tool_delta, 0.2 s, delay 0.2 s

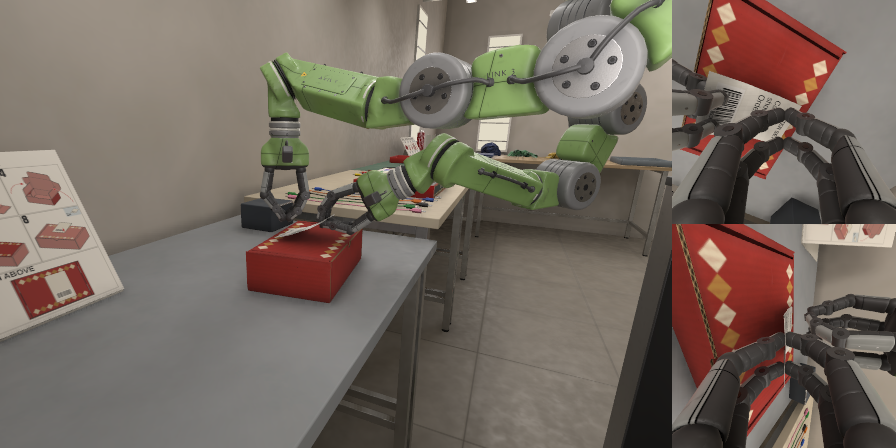R -14 181 729, -83 50 25, -48 -87 14, 0, tips 18 -4 146, 18 7 146, -18 6 146, -18 -5 145. L -98 172 738, 0 100 0, -99 0 -16, 0, tips 19 7 146, 18 -6 146, -18 -6 146, -18 6 146. Base. Camera 300, 1 25 97, 100 -2 0

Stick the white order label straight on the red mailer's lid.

R501497500500500500501t500511495i500478487m500480488r500513494 L488488531500500500500t500497499i500504498m500506498r500495498 B500500500
